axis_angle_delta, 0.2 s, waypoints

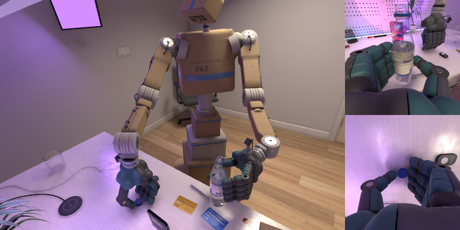R 650 -438 28, 1 -2 -100, -64 77 -2, 33, tips 0 -31 180, 43 28 183, 14 28 183, -14 28 183, -43 28 183. L 700 -119 113, 41 -89 -17, -91 -42 0, 52, tips 0 41 179, 43 -37 183, 14 -37 183, -14 -37 183, -43 -37 183. Camera 1176 -300 639, -90 5 -44, 9 99 -8

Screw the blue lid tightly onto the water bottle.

right position: 0.0 0.0 0.0; gripper: 2.5; thumb: 0.0 0.5 0.0; index: 0.0 -0.4 0.0; middle: 0.0 -0.4 0.0; ring: 0.0 -0.4 0.0; little: 0.0 -0.4 0.0
left position: 0.0 0.0 0.1; rotation: -0.99 -0.07 -0.11 0.1; gripper: 3.7; thumb: 0.0 -2.3 -0.6; index: 0.0 1.2 -0.3; middle: 0.0 1.2 -0.3; ring: 0.0 1.2 -0.3; little: 0.0 1.3 -0.3
